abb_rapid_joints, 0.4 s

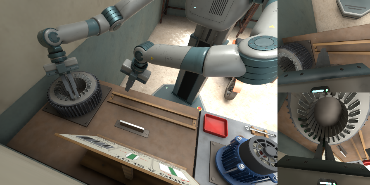R joints 59 21 -30 50 61 -87 -59, 815 -242 136, 17 43 -89, -93 37 1, 11. L joints 82 10 -106 93 74 -55 111, 592 -108 106, 12 -30 -95, -37 87 -32, 0. Torso joints 785. Base. Camera 919 258 670, -48 -42 -77, -68 73 2
T_ROB_R: MoveAbsJ [58.6,20.9,-30.0,50.0,60.7,-86.6,-59.1], vmax, fine, tool0;
T_ROB_R: g_MoveTo 10.7;
T_ROB_L: MoveAbsJ [82.5,10.4,-105.9,92.7,74.5,-55.4,110.6], vmax, fine, tool0;
T_ROB_L: g_MoveTo 0.0;
Set_torso [785.1];
Set_base [0.0,0.0,0.0];

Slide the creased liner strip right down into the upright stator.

T_ROB_R: MoveAbsJ [58.6,21.0,-29.7,50.4,61.1,-86.8,-59.0], vmax, fine, tool0;
T_ROB_R: g_MoveTo 16.7;
T_ROB_L: g_MoveTo 4.3;
